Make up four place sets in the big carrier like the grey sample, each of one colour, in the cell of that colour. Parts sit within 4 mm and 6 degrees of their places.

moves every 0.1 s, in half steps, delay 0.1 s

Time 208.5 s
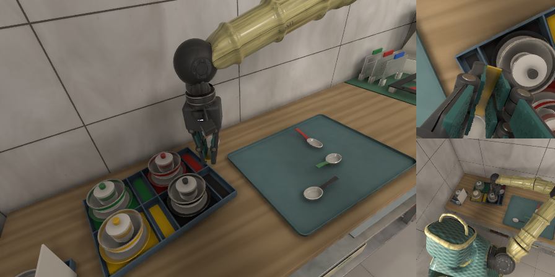C537 R490591352501600500400501508012e601500382

R430516455499464502500
R430528455499464502500
R430540455501462503500
R433558459501462503500
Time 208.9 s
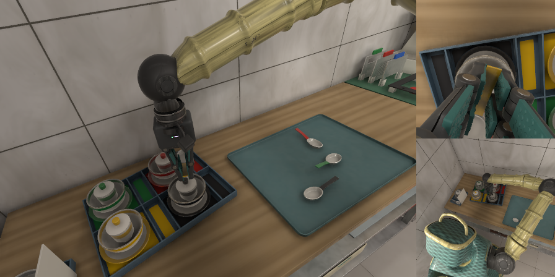C537 R474594343501600500402501479012e583503380

R438572461500464500500
R450586469500466500500
R462590477501470503500
R474578484501476503500
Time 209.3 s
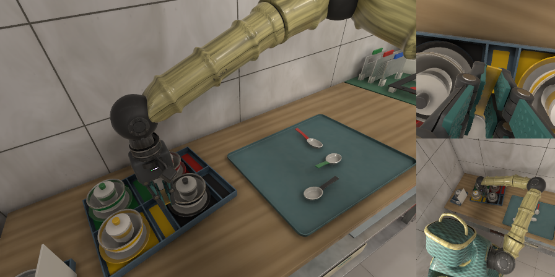C537 R461610334502600500412501452012e565513377

R487558490501484503500
R495532496
R500508500500498500500
R500498500
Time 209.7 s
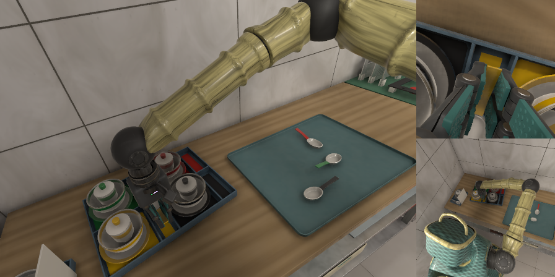C537 R457623332500600500419500441012e559521377

hold
hold
hold
R500516500
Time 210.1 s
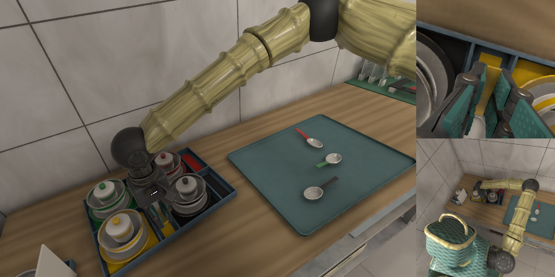C537 R457623332501600500419501441012e559521377

R498532499499502502500
R498534499
R500528500
R501520498
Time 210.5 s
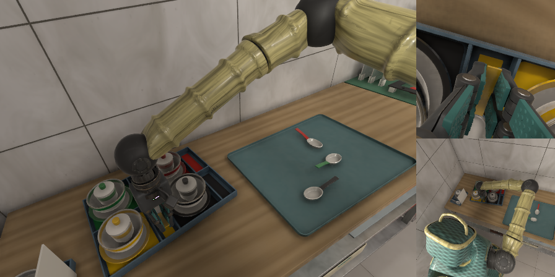C537 R456628332500600500419500442012e558524377

R500512500
R500506500
R500504500500500500510
R500502500500500500507
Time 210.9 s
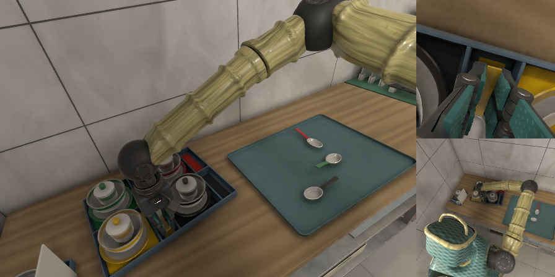C537 R457631332500600500419500442012e557525377

hold
hold
hold
hold
R501476498e504492500
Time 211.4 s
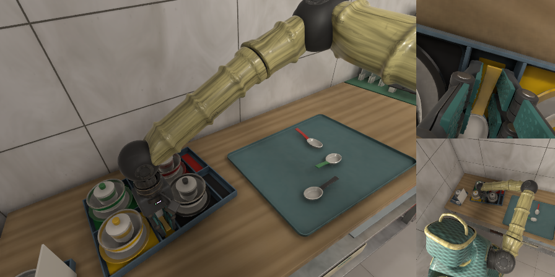C537 R457632332500600500419500442019e557526377

R503450497e513478501
R519426502501510498500e527458503
R539414506500522500500
R560416512500530500500
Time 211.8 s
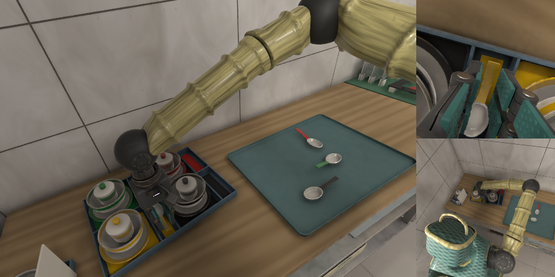C537 R458622332500600500417500444019e560520377

R576428517500534500500
R584444518498536499500
R590458519499538497515
R590472519499538497500
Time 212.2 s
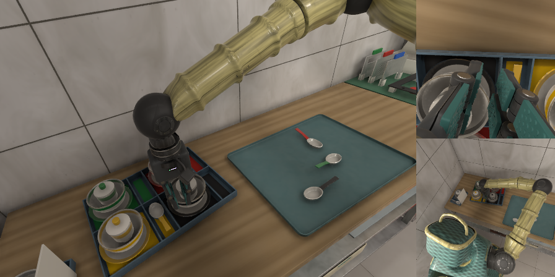C537 R476605336499600500405499470019e583507381

R586480519499538497500
R582486517499540497500
R580492516499540497500
R579496516500538500500e583498506
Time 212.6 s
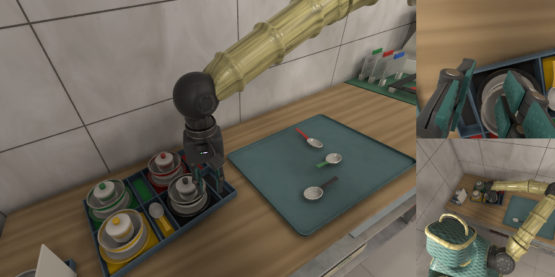C537 R493601339500600500400500495034e598503383

R578498517500538500500e582500504
R576502517499538497500e578502502
R574504516499538497500
R574506516501538498500
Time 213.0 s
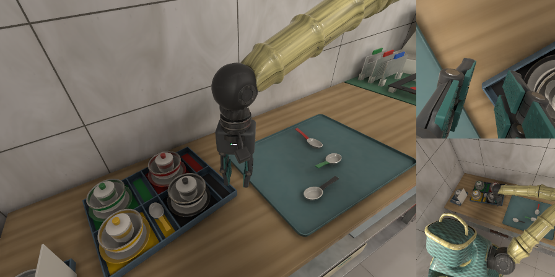C537 R512601343499600500404499528034e621503383

R577506515501538498500
R579510516501538498500
R580512516500538500500
R584514518498538499500
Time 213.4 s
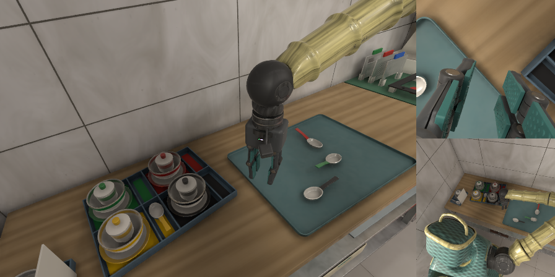C537 R527602346499600500414499552034e635505382

R588518518499538497500e601536484
R592522519501536498500e606546478
R596528521501536498500
R598534520501536498500
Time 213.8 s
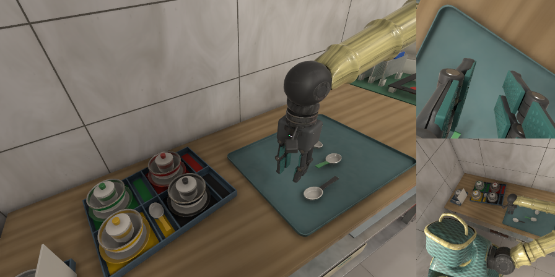C537 R547606350499600500433500574034e659513377

R593538518501534498500
R574534516501524498500
R552530510501516498500
R526518505501508498500
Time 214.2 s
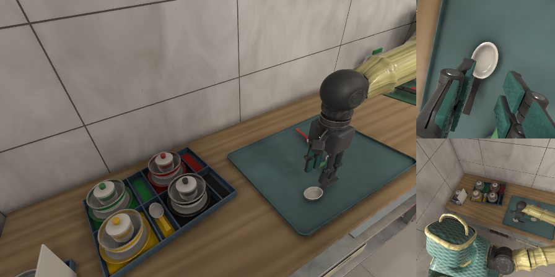C537 R567614354499600500453500588034e682525368

hold
hold
hold
R516508507
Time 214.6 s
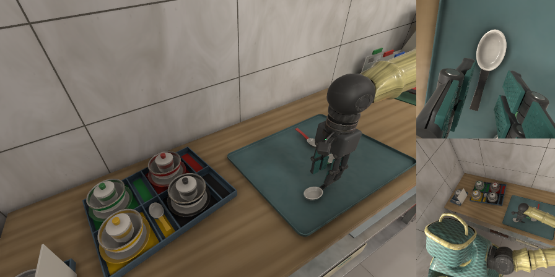C537 R570616354500600500456500590034e686528366

R532518517
R534532517
R528544515
R516548507
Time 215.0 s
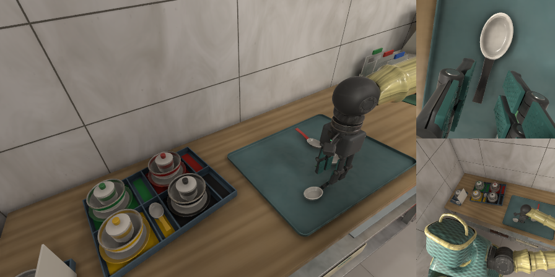C537 R577622358500600500456500590034e693534362

R507544503
R502534501
R501524498
R498512499
